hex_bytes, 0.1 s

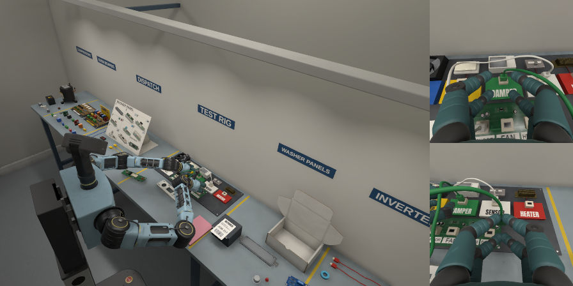R -22 1112 1161, 49 65 58, 77 -2 -63, 0, tips 19 -8 131, 19 8 132, -19 5 131, -19 -4 131. L -81 1122 1313, 58 61 53, 68 -2 -73, 29, tips 19 22 131, 19 -23 131, -19 -21 131, -19 21 131. Base. Camera 1219, 3 57 82, 100 -5 0

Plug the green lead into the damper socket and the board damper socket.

7B87B583B7C380580CFFF8008008008008008008008008008008008008BC7A977B797815861C128007F27FD800800800800800800800800800800800800
